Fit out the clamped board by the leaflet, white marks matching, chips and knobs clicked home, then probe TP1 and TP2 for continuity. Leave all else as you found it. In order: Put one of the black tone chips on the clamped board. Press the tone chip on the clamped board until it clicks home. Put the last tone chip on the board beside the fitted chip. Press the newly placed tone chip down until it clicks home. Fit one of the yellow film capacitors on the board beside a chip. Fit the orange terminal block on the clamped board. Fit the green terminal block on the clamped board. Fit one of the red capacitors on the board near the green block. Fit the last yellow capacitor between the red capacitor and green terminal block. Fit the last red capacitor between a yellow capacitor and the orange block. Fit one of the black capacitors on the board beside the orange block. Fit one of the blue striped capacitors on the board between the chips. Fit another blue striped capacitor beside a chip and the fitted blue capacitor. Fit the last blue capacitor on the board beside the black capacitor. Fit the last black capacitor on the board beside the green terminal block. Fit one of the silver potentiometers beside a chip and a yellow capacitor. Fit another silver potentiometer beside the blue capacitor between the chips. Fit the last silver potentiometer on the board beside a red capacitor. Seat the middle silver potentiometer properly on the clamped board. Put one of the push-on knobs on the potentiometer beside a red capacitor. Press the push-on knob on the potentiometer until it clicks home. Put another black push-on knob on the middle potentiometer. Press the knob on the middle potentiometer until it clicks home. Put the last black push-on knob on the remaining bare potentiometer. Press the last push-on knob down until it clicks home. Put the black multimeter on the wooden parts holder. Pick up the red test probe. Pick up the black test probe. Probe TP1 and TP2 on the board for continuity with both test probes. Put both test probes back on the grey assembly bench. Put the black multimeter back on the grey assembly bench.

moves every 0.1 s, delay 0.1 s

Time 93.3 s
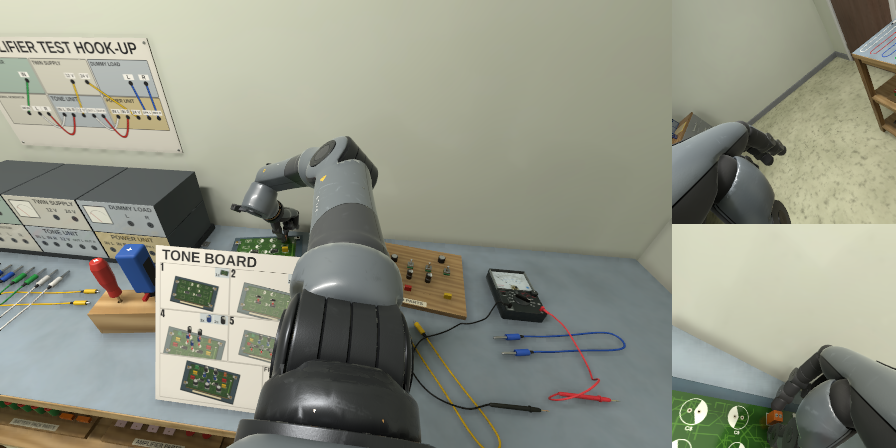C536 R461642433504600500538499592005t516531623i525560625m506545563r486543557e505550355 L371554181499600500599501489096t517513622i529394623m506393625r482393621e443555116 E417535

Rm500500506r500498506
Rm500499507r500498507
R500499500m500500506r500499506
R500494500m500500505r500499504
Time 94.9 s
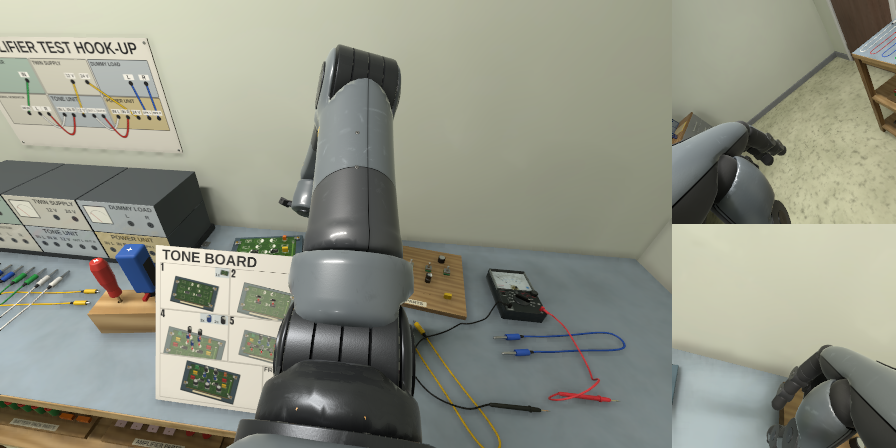C536 R501633418501600504559496581005t516531623i525562625m506543575r487540567e509518344 L371554181499600500599501489096t517513622i529394623m506393625r482393621e443555116 E417535

R542505483500508501500
R528512489500505500500
R513516495500502500500
R504512499
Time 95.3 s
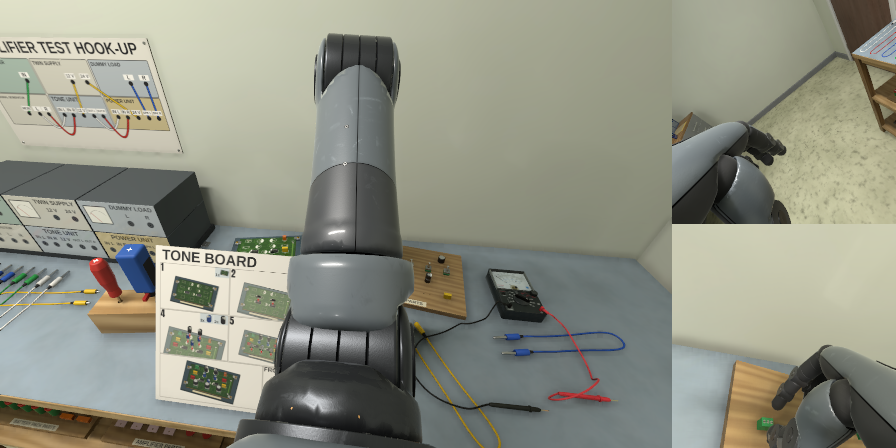C536 R518636412501600505568495574005t516531623i525562625m506543575r487540567e508516343 L371554181499600500599501489096t517513622i529394623m506393625r482393621e442555116 E417535

hold
R500500500
hold
hold
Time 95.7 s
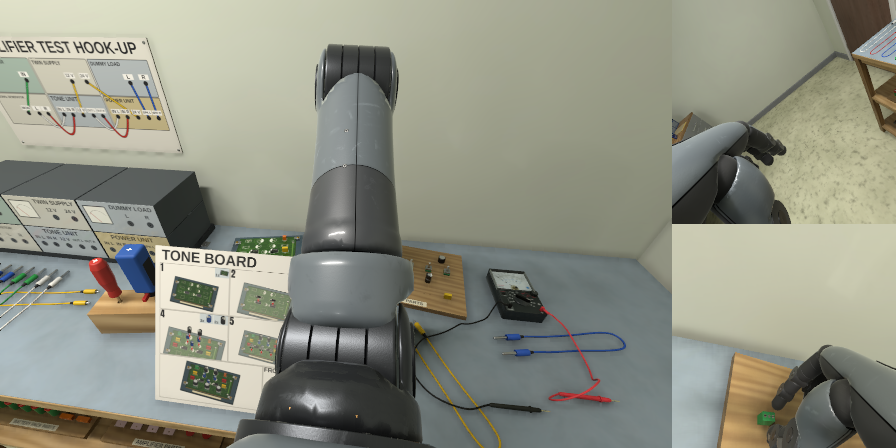C536 R519639411501600505568496573005t516531623i525562625m506543575r487540567e508518344 L371554181499600500599501489096t517513622i529394623m506393625r482393621e443555116 E417535

hold
R500506502t500498501i500502500
R501511504499500500500
R501511503t501498500
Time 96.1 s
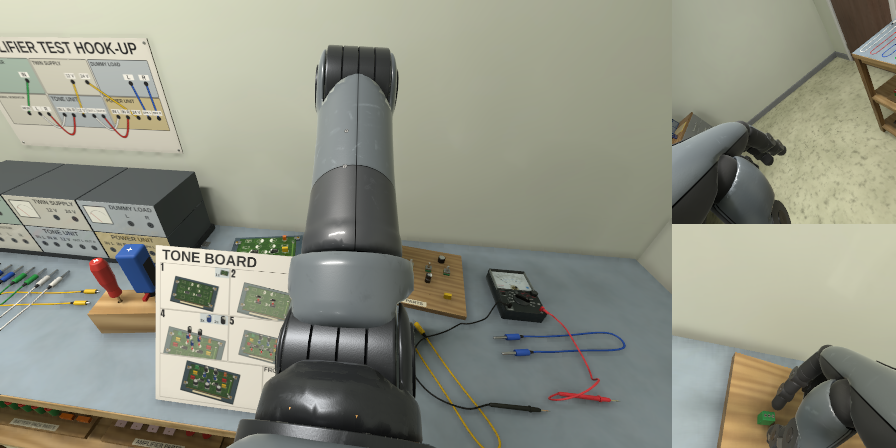C536 R519639412501600505568496573006t516531623i525562625m506543575r487540567e508518344 L371554181499600500599501489096t517513622i529394623m506393625r482393621e443555116 E417535

R500508501
hold
hold
hold
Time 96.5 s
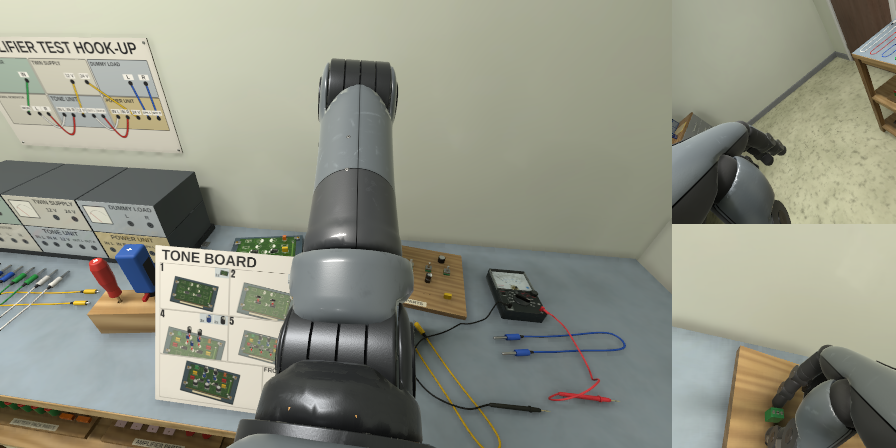C536 R519643412501600504568496573008t517529623i525564625m506543575r487540567e509522346 L371554181499600500599501489096t517513622i529394623m506393625r482393621e443555116 E417535

R500500500
Rt500502500i500496499
Rt500505500i500494499
hold
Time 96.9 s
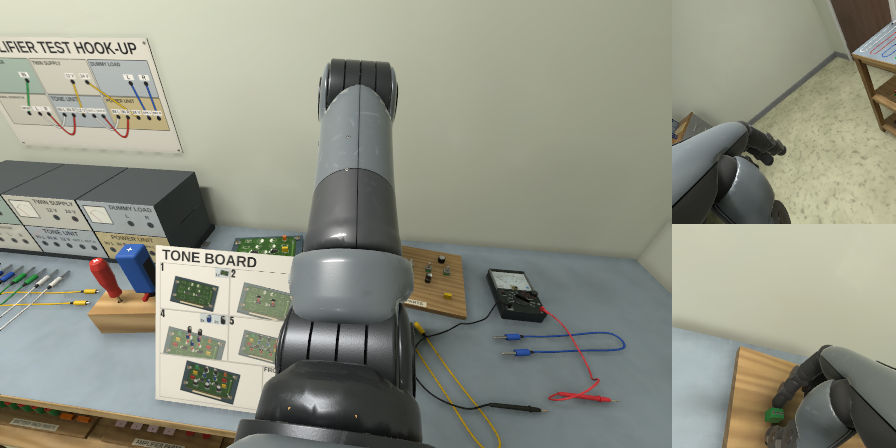C536 R519643412501600504568496573007t517530623i525562625m506543575r487540567e509522346 L371554181499600500599501489096t517513622i529394623m506393625r482393621e443555116 E417535

Rt500504500i500496500
Rt500504500i500497500
Ri500500501
Rt499500500i500499500
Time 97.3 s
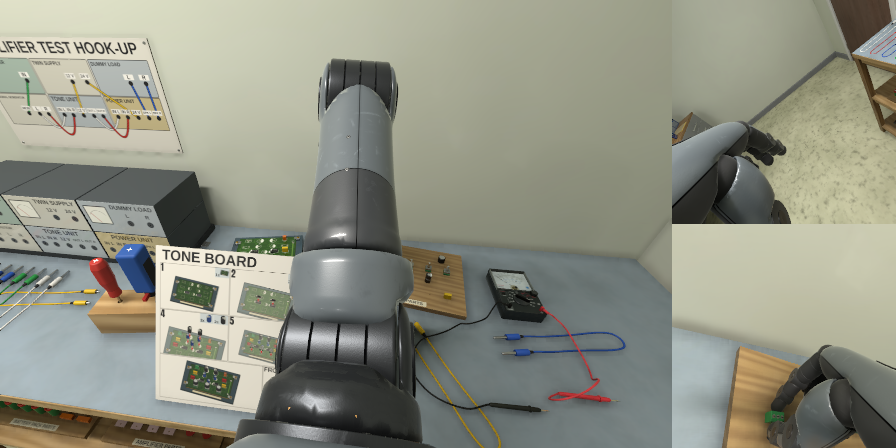C536 R519643412501600504568496573000t517534624i525558625m506543575r487540567e509522346 L371554181499600500599501489096t517513622i529394623m506393625r482393621e443555116 E417535

Rt500504499i499494498m500500499r500500499
Rt501509497i499489496m500500497r500500497
Rt502512496i499487495
Rm500500497r500500497
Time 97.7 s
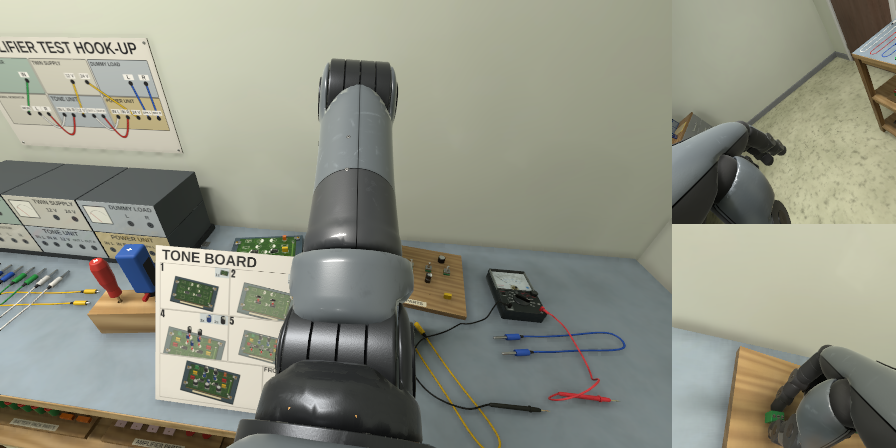C536 R519643412501600504568496573000t516536623i524557625m506543573r487540565e509522346 L371554181499600500599501489096t517513622i529394623m506393625r482393621e443555116 E417535

Rt502511496i499487495m500500497r500500497
Rm500500497r500500497
Rm500500497r500500497
Rm500500497r500500497
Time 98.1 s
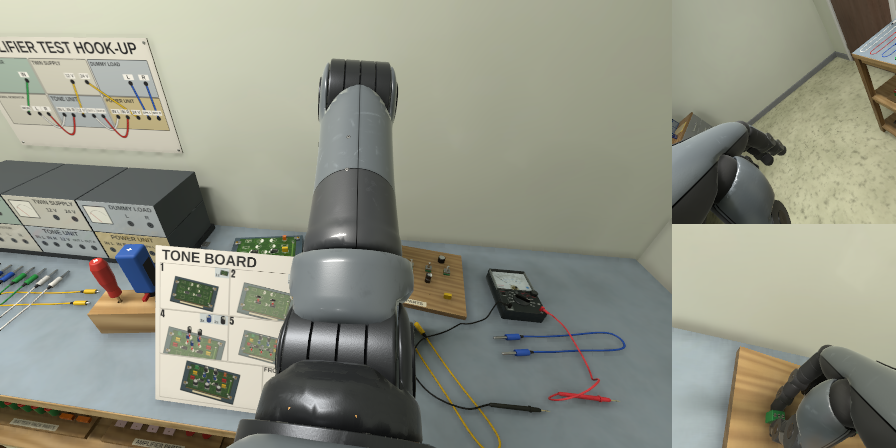C536 R519643412501600504568496573000t516537623i524557625m506544569r487540561e509522346 L371554181499600500599501489096t517513622i529394623m506393625r482393621e443555116 E417535

R500499500
R500495500t502510497m500500497r500501498
R500490499
R500482499
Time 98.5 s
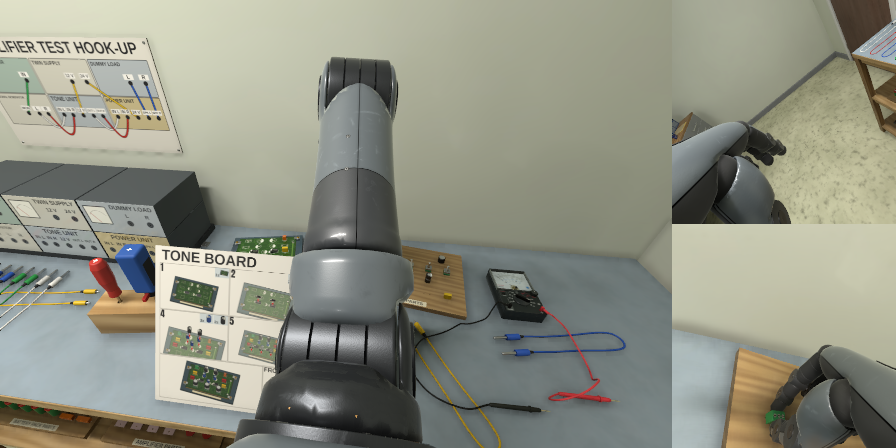C536 R519642412501600504568496573000t516537623i524557625m506544566r487541558e509521346 L371554181499600500599501489096t517513622i529394623m506393625r482393621e443555116 E417535

R498475499500499500500t502507498i499492497m500501498r500501499
R487469496500494500500t502504499i499495498
R475468492499488500500m500501500
R465470490499484499500i499494498r500501500
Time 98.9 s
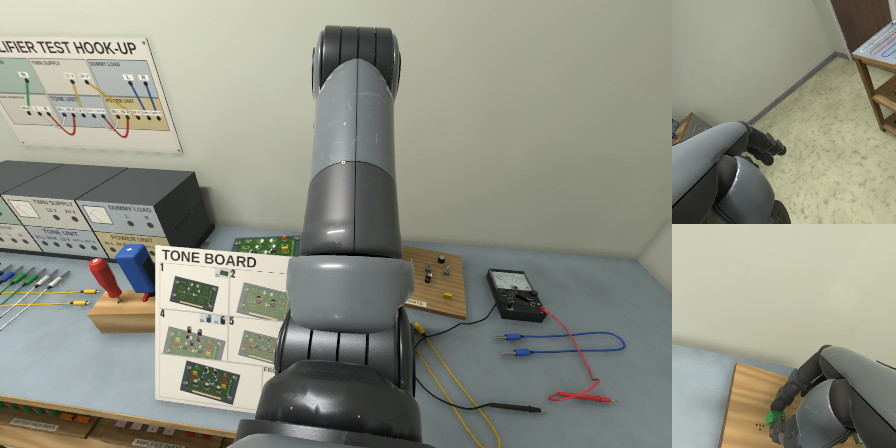C536 R515631411501600504563496578000t516536623i524557625m506545564r487542557e508513341 L371554181499600500599501489096t517513622i529394623m506393625r482393621e442555116 E417535

R459472490499482499500t502506498i499492497
R455475492499481500500t502505499i500493498
R451477494499482500500t502506498i499492497m500500499
R450482497499483500500t502508498i499491497r500500499
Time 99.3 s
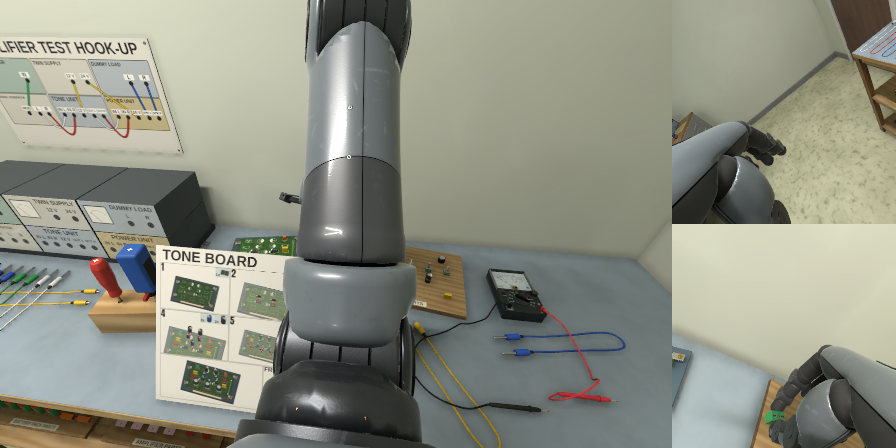C536 R497619407501600504540496592000t516536623i524557625m506545565r486543557e507503332 L371554181499600500599501489096t517513622i529394623m506393625r482393621e443555116 E417535

R448487502498485500500t502505499i500495498
R446494508499490500500m500500501r500500501
R446501512499495500500
R449508516499499500500i499494498
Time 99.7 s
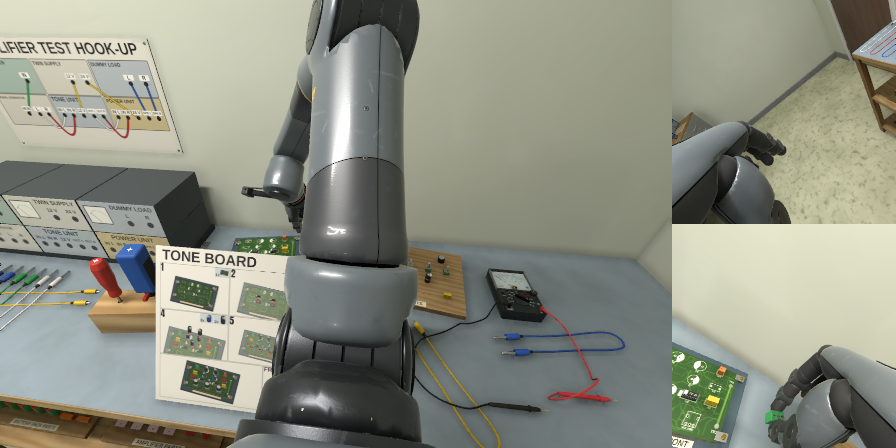C536 R474614408501600502522498598000t517536623i524557625m506545564r486543557e508504332 L371554181499600500599501489096t517513622i529394623m506393625r482393621e442555116 E417535

R450514520499502500500t501507498i499492497
R454520523500504499500t501508498i499491497m500500499r500500499
R456523525500505500500t501509497i499490496
R459525527501506500500t502510497i499489496
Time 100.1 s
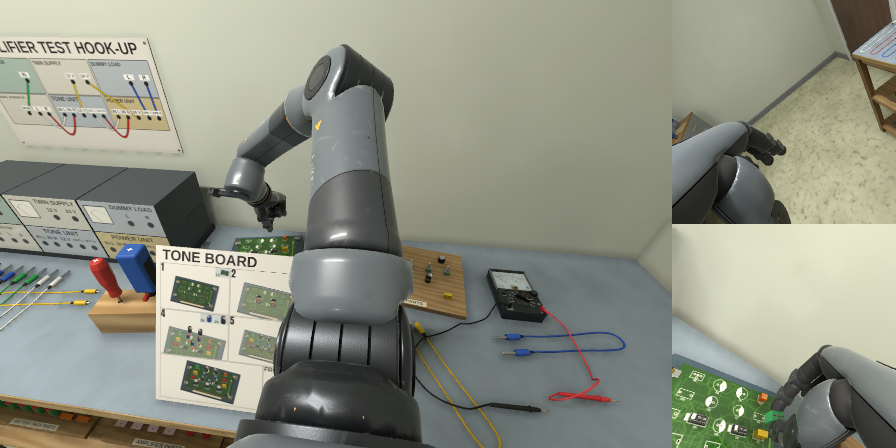C536 R453620416502600500525500597000t516536623i524557625m506545565r486543558e506520345 L371554181499600500599501489096t517513622i529394623m506393625r482393621e443555116 E417535

R462526529501508500500t503511496i499487495m500500499r500500499e488587522
R464527527501509500500
R463526522501507500500
R474525513501504499500i499488495
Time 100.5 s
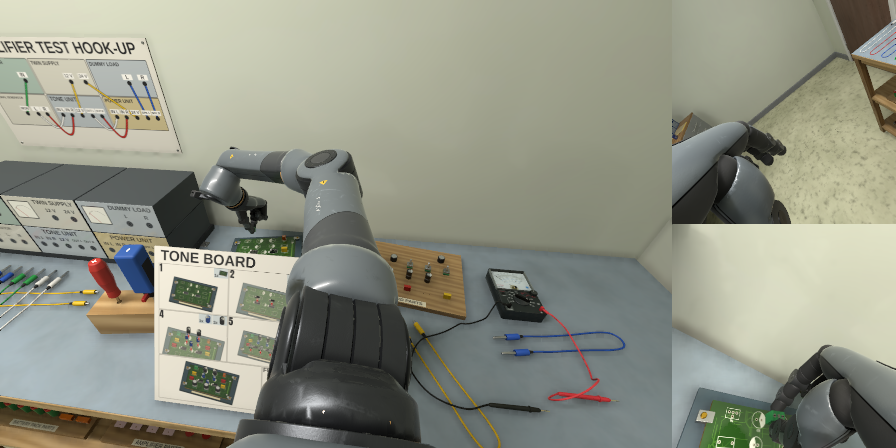C536 R437631428502600498536502593000t516537623i524556625m506545563r486543557e500555355 L371554181499600500599501489096t517513622i529394623m506393625r482393621e442555115 E417535

R486521506501502500500
R497512503502501500500
Rt502509497i499490496
Rt502505499i499494498
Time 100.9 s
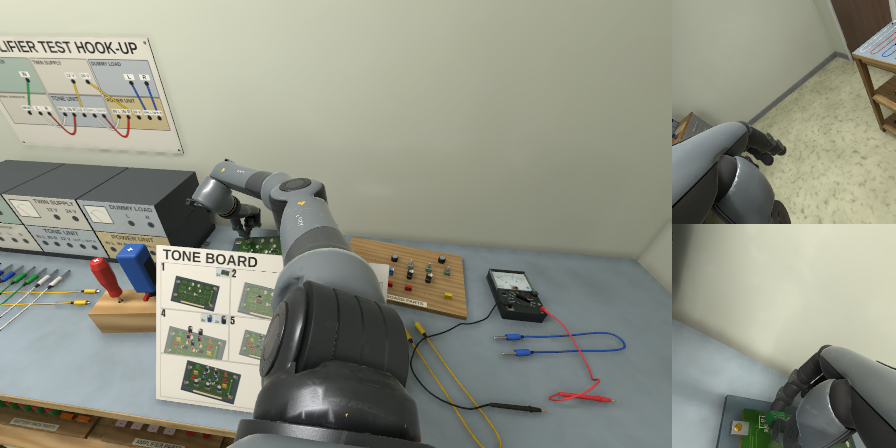C536 R432639431502600498540501592000t516537623i524556624m506545563r486543556e488566353 L371554181499600500599501489096t517513622i529394623m506393625r482393621e443555116 E417535

R499500500t502504499i499495498m500500501r500500501
hold
R500502500501499500500m500500502
R501504501r500499501
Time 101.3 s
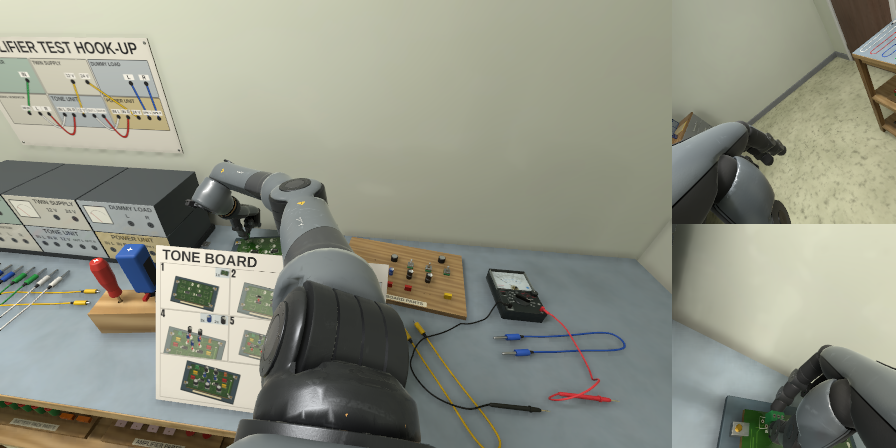C536 R432639431502600499539500592000t516536623i524557625m506545564r486543557e488566353 L371554181499600500599501489096t517513622i529394623m506393625r482393621e443555116 E417535

R502505501500499500500
R500504501
R499503500
R499503499
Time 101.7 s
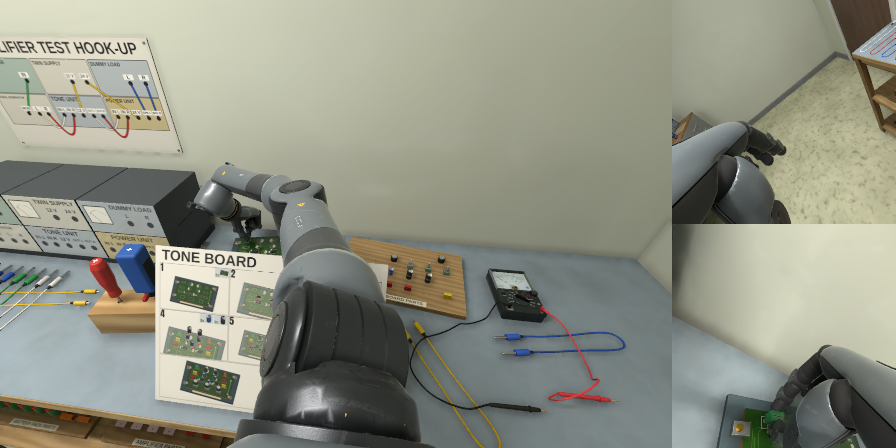C536 R432641431502600499538500592000t516536623i524557625m506545565r487542558e487567353 L371554181499600500599501489096t517513622i529394623m506393625r482393621e442555116 E417535

R501503500
R501504500
Rt502506499i500493498
R500504500t502508498i499492497m500500499r500501499
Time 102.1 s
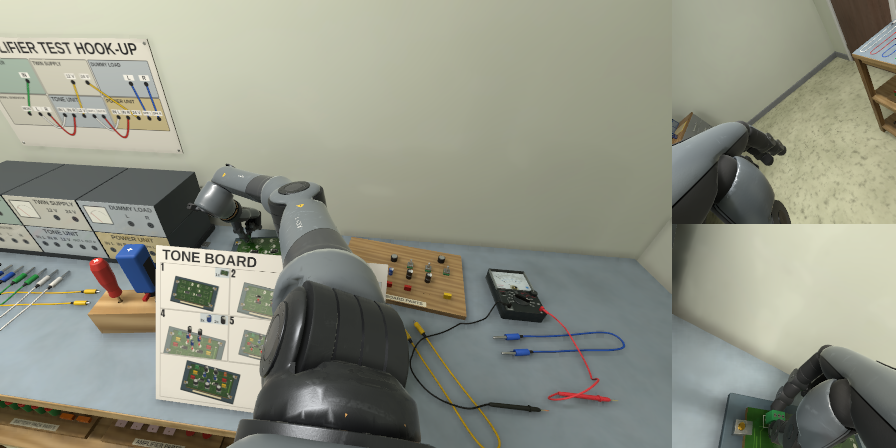C536 R432642431502600499538500592000t516536623i524557624m506545565r487542558e487567353 L371554181499600500599501489096t517513622i529394623m506393625r482393621e442555116 E417535

Rt502509498i499491497
Rt502510497i499490496
Rt503512496i499488495m500500499
R501500500r500500499
R500496500
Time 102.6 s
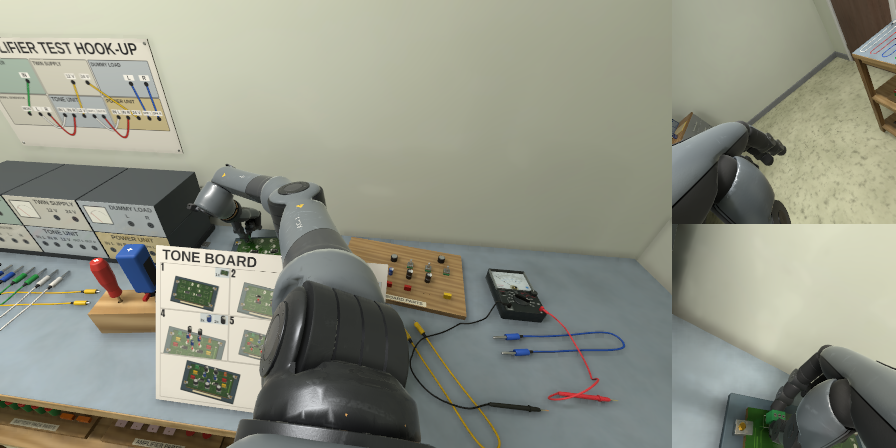C536 R432642431502600499538500592000t516536623i524556624m506545564r486543557e487568353 L371554181499600500599501489096t517513622i529394623m506393625r482393621e443555116 E417535

R500494500
R500494500t502508498i499492498m500500499
Rt502504499i500496499
R500498499m500500501r500500501
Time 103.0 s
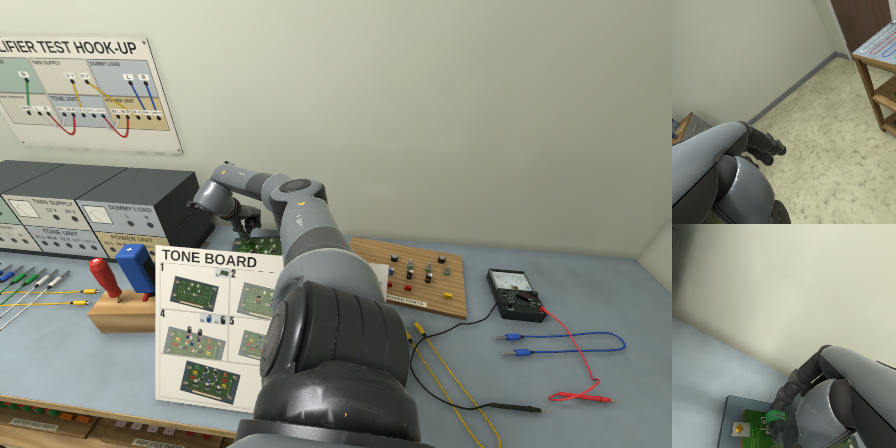C536 R432640431502600499538500592000t516536623i524556624m506545564r486543556e488566353 L371554181499600500599501489096t517513622i529394623m506393625r482393621e443555116 E417535

Rr500500502
Rm500500502
hold
R500501500502498500500
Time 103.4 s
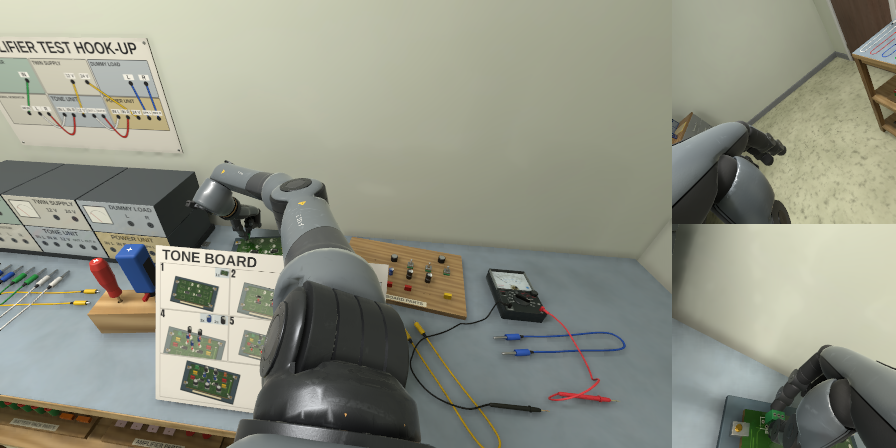C536 R432640431502600499538500592000t517536623i524557625m506545565r486543558e488566353 L371554181499600500599501489096t517513622i529394623m506393625r482393621e443555116 E417535

R500502499504496500500
R500502498504496500500
R500502498503498500500
R500503500
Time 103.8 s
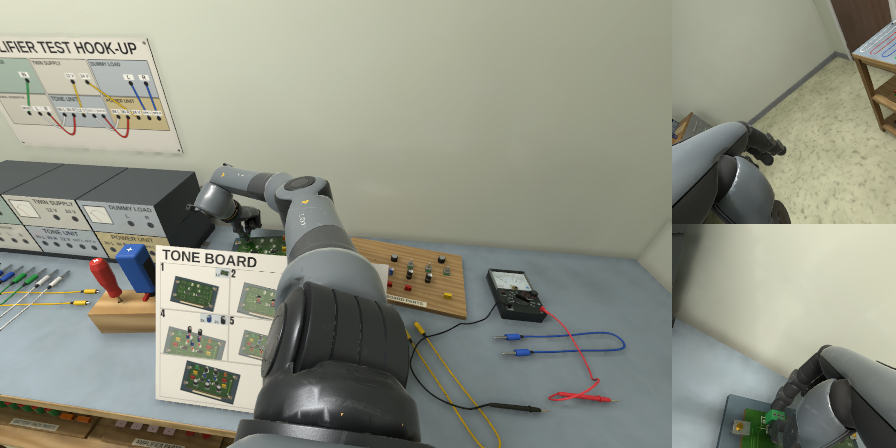C536 R432640431502600503534496594000t517536623i524557625m506545565r486543558e490565353 L371554181499600500599501489096t517513622i529394623m506393625r482393621e443555116 E417535

R500504500
R500504500
R500504500
R500504499t501506499i499494498
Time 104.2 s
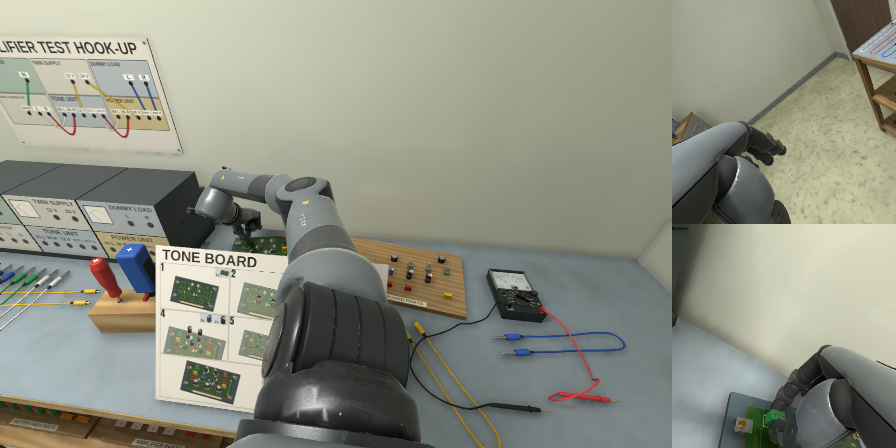C536 R432641431502600505534495594000t517536623i524557625m506545565r486543558e490566353 L371554181499600500599501489096t517513622i529394623m506393625r482393621e443555116 E417535

Rt501507498i499493497
R500504500t501508498i499491497m500500499r500500499
Rt502509497i499490496
R500503500t503511496i499488495
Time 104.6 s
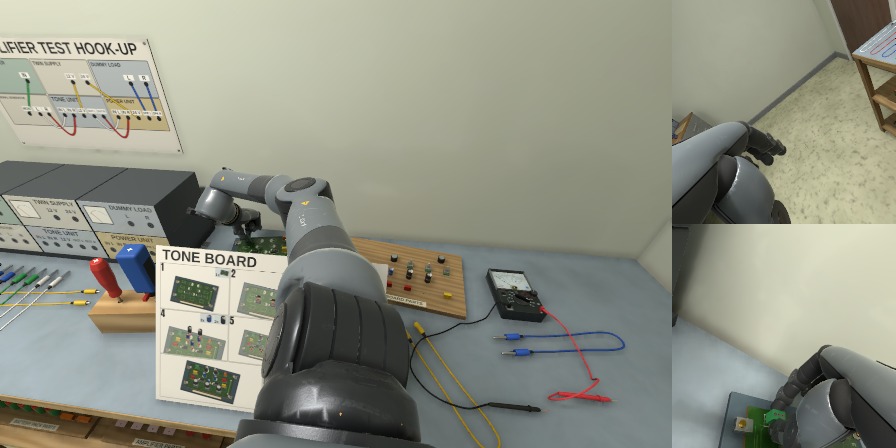C536 R432642431502600505534495594000t516536623i524557625m506545565r486543558e490566354 L371554181499600500599501489096t517513622i529394623m506393625r482393621e443555116 E417535

R500500500m500500499r500500499
R500496499
R500494500t503510497i499491496
R500494500t502506498i499495498
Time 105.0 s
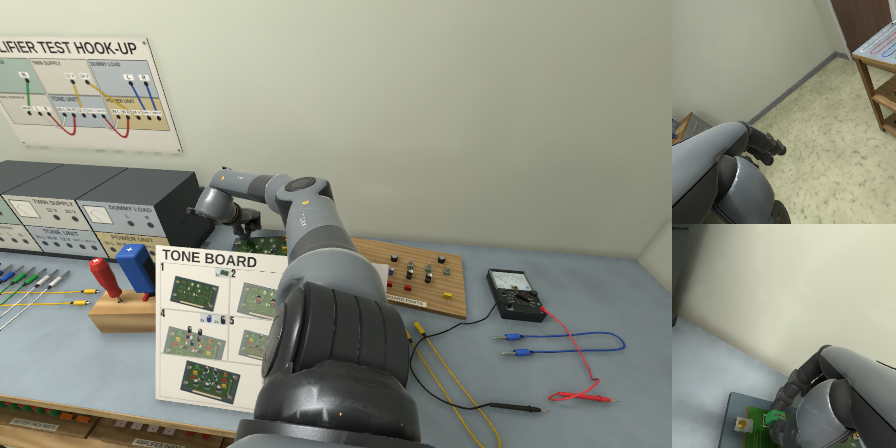C536 R432641431502600505534495594000t516536623i524556624m506545564r486543557e491566353 L371554181499600500599501489096t517513622i529394623m506393625r482393621e443555116 E417535

Rt502504499i499496499
Rm500500501r500500501
Rm500500502
hold
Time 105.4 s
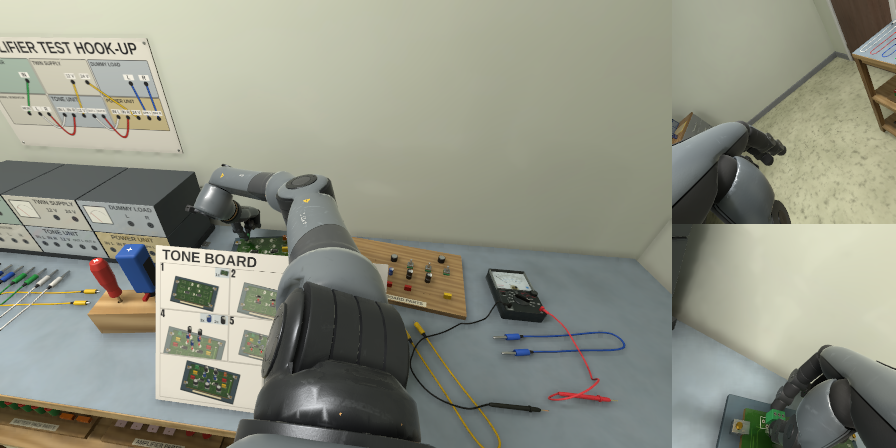C536 R432640431502600505534495594000t517536623i524557625m506545564r486543557e491565354 L371554181499600500599501489096t517513622i529394623m506393625r482393621e443555116 E417535

hold
R501501499501498499500
R501502499502497499500
R501503500502498500500
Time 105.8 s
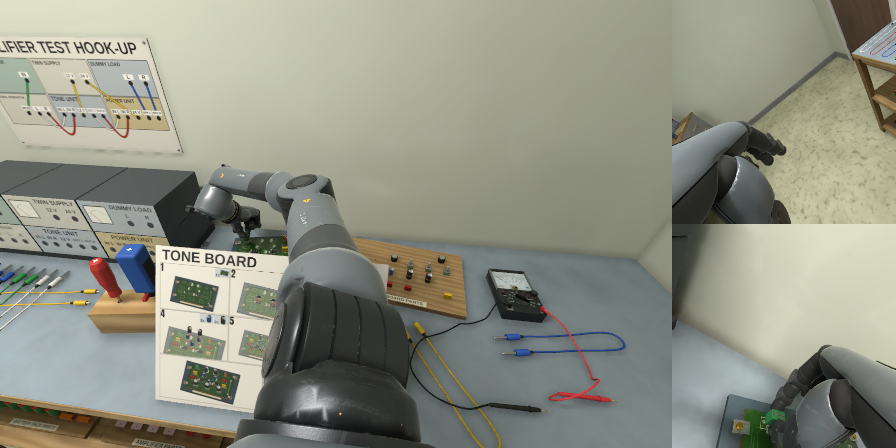C536 R432640431503600505533494594000t517536623i524557625m506545566r486543558e491565354 L371554181499600500599501489096t517513622i529394623m506393625r482393621e443555116 E417535

R500504500
R500504500
R500503500
R500503500
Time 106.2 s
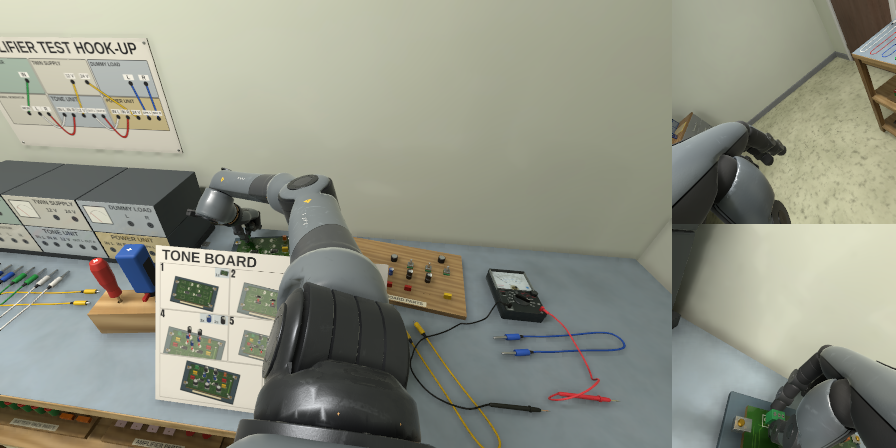C536 R432641431503600507531493595000t517536623i524557625m506545566r486543558e492565354 L371554181499600500599501489096t517513622i529394623m506393625r482393621e443555116 E417535

R500504500
hold
Rt502506499i500494498r500499501
R500502500t502505499
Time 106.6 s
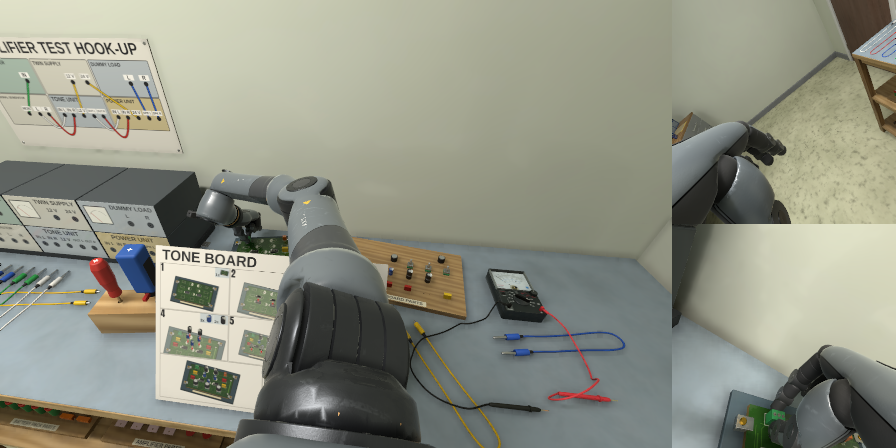C536 R432642431502600507531493595000t517536623i524557625m506545566r486543558e491566354 L371554181499600500599501489096t517513622i529394623m506393625r482393621e442555116 E417535

Rt502506498i500493497
Rt501505499i499494498m500500499r500500499
Rt501502500i500498500m500500499
Rt500499500i500501500m500500501r500501500
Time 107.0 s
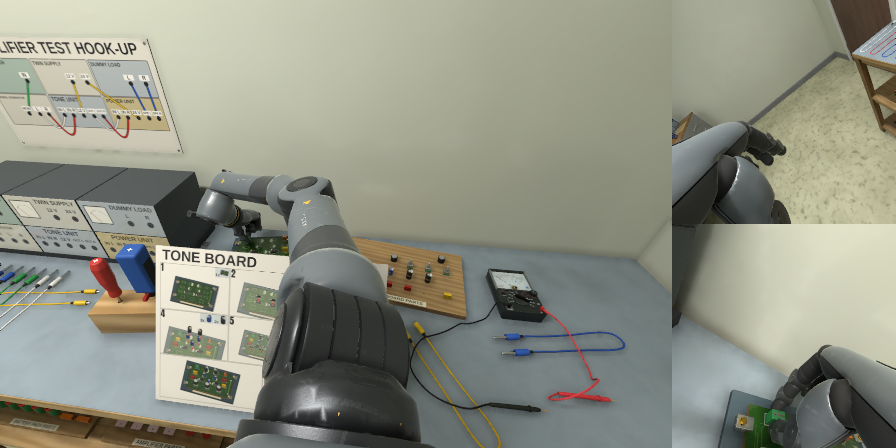C536 R432642431502600507531493595000t516536623i524557625m506545565r487542558e491566354 L371554181499600500599501489096t517513622i529394623m506393625r482393621e443555116 E417535

Rt500498500i500501500m500500501
Rt500497500i500502500r500500501
Rt500496500i500502500
Rt500496500
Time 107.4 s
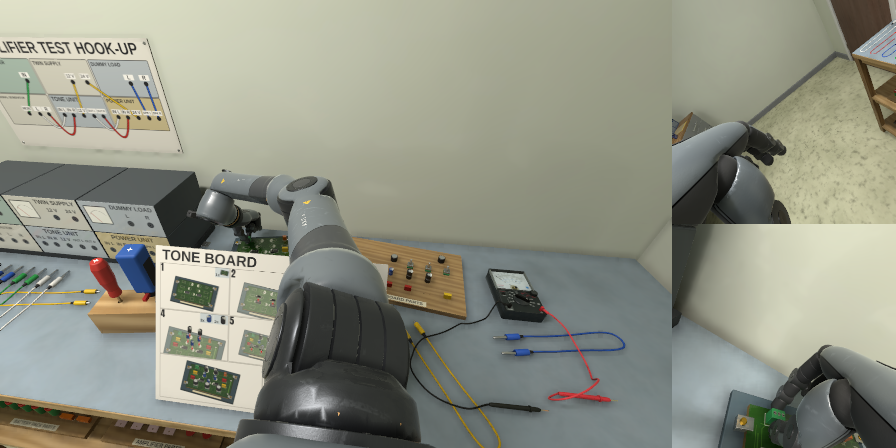C536 R432642431502600507531493595000t516536623i525559625m506545566r487542558e491566354 L371554181499600500599501489096t517513622i529394623m506393625r482393621e443555116 E417535

Rt500495501
Rt500495501i500501500
Rt500495501
R500501499t500495501
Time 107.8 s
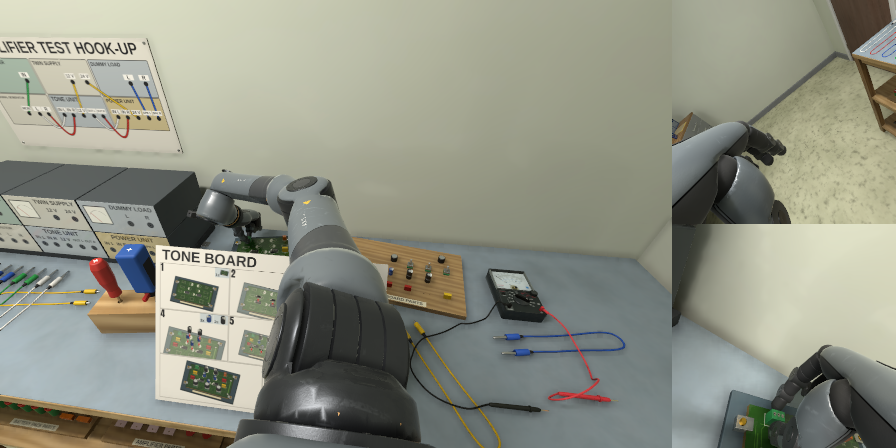C536 R432642431502600507531493595002t517534623i525561625m506545566r487542558e491566354 L371554181499600500599501489096t517513622i529394623m506393625r482393621e443555116 E417535

R500497499t500495501
R501491499t500495501
R507485498t500499501m500500502r500499501
R515484494t500501500m500499505r500499504
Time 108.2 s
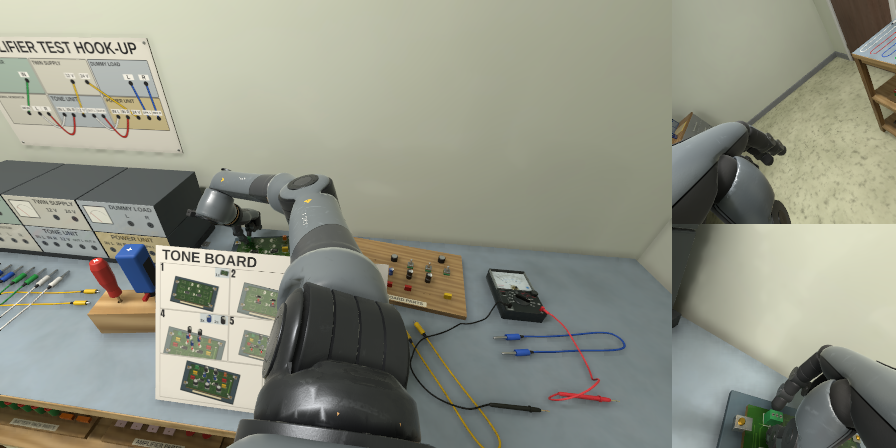C536 R432641430503600507531492595007t517529623i525561625m506545566r487542558e492564354 L371554181499600500599501489096t517513622i529394623m506393625r482393621e443555116 E417535

R528489487500501500500t500502500m500499506r500499505
R539495481500502501500m500500505r500499506
R546498479499504501500m500500504
R547498478498506500500m500500503r500500503
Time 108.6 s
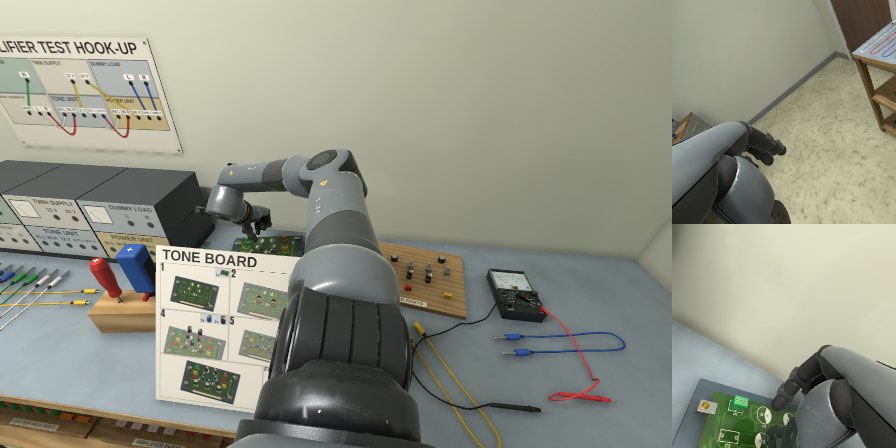C536 R443636426502600508532492594006t517530624i525561625m506544572r487541563e503552355 L371554181500600500599501489096t517513622i529394623m506393625r482393621e443555116 E417535

R547498477498506500500
R548499477499506500500r500500501
R548499477499507501500
R547498477498507501500
